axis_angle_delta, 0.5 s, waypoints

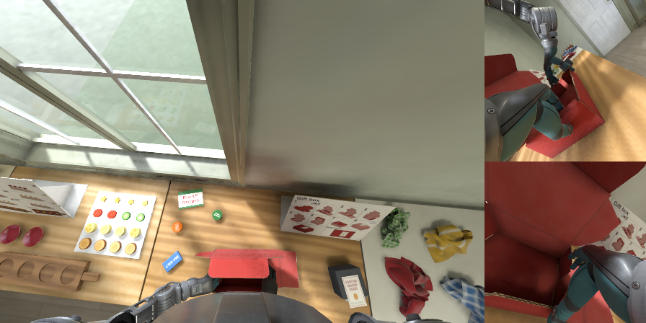R -27 -98 72, 3 1 -100, 97 -24 2, 96, tips 15 -9 124, 23 121 117, 2 104 125, -12 97 121. L -14 136 60, 21 -27 -94, -4 96 -28, 5, tips 15 -35 124, 15 -68 125, 7 -43 72, -10 -40 66. Base. Head 0 69. Camera 216 0 964, 36 0 -93, 0 -100 0

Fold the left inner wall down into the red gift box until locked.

right position: -0.1 -0.4 -1.3; rotation: 0.05 1.00 -0.02 4.4; gripper: 9.2; thumb: 0.0 0.1 0.0; index: -0.2 -2.3 0.9; middle: 0.1 0.1 0.0; ring: 0.0 0.0 0.0
left position: 0.1 -0.1 -0.3; rotation: -0.99 -0.11 0.05 0.3; gripper: 0.0; thumb: 0.4 -3.3 -1.7; index: 0.5 2.9 -1.1; middle: 0.0 -0.1 -0.6; ring: 0.0 0.0 -0.6
base: 0.0 0.0 0.0
head: 0.0 -0.1
